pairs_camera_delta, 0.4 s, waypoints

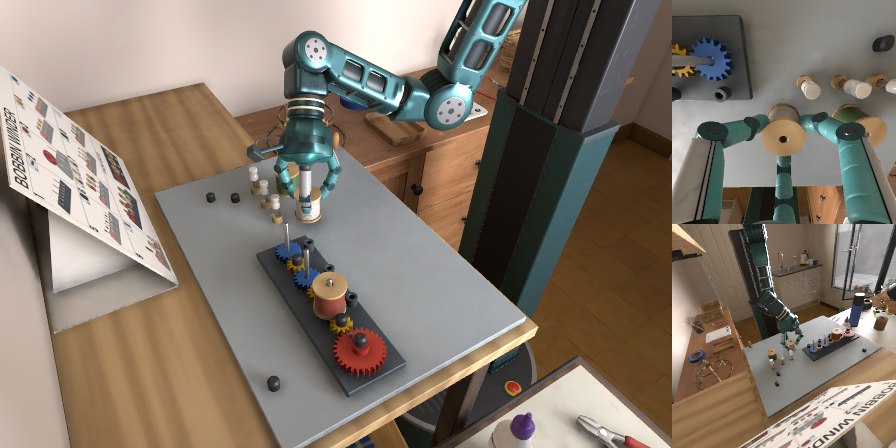R -52 -51 884, -2 75 66, 1 -66 75, 40, tips 0 -29 152, 24 14 152, -24 14 152. Base. Camera 1537, 1 -75 -66

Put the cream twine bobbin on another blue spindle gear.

position x=+3 y=+2 z=-96 rotation rx=-0.2 ry=+1.3 rz=+0.3 grip=-15 thumb thumb_x=+0 thumb_y=+6 thumb_z=-2 index index_x=-10 index_y=-5 index_z=-3 middle middle_x=+9 middle_y=-5 middle_z=-3 | base forward=+0 left=+0 turn_left=+0.0
